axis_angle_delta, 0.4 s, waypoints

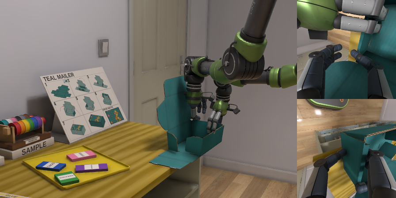R 435 -150 31, 3 51 -86, -14 85 50, 6, tips 0 -7 143, 12 16 145, -12 16 145. L 504 -155 101, 12 -63 -77, -7 77 -63, 20, tips 0 18 145, 12 -19 147, -12 -19 147. Base. Camera -249 1217 478, 59 -78 -20, -80 -60 1

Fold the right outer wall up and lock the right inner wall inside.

right position: -0.2 0.3 -1.0; rotation: -0.93 -0.01 -0.36 3.3; gripper: 0.0; thumb: 0.0 1.7 -0.9; index: 0.0 -1.2 -0.4; middle: 0.0 -1.2 -0.4
left position: -0.4 1.4 -3.3; rotation: 0.05 1.00 0.05 0.7; gripper: 5.4; thumb: 0.0 3.4 0.4; index: 0.0 0.0 0.0; middle: 0.0 0.0 0.0
base: 0.0 0.0 0.0
